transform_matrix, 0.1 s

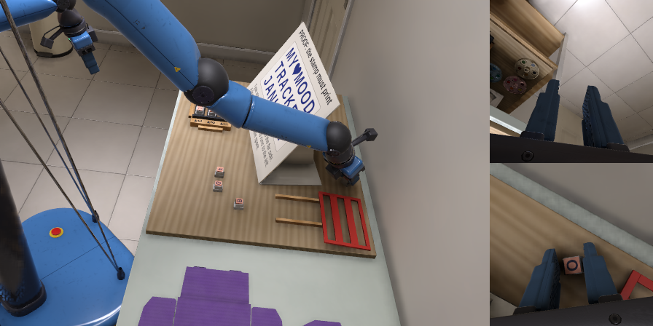R 589 -624 44, 57 -6 -82, -12 -99 -1, 28. L 298 140 96, 25 -7 -97, 23 97 0, 28. Base. Camera -299 -960 839, 59 46 -67, 69 -71 12
right matrix: 0.811 -0.120 0.573 0.589 -0.101 -0.993 -0.064 -0.624 0.576 -0.006 -0.817 0.044; gripper: 0.028
left matrix: -0.939 0.232 0.252 0.298 0.223 0.973 -0.065 0.140 -0.260 -0.005 -0.966 0.096; gripper: 0.028
base: 0.000 0.000 0.000

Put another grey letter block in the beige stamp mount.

right matrix: 0.811 -0.120 0.573 0.589 -0.100 -0.993 -0.067 -0.624 0.577 -0.003 -0.817 0.045; gripper: 0.000
left matrix: -0.939 0.232 0.252 0.297 0.223 0.973 -0.065 0.140 -0.260 -0.005 -0.965 0.096
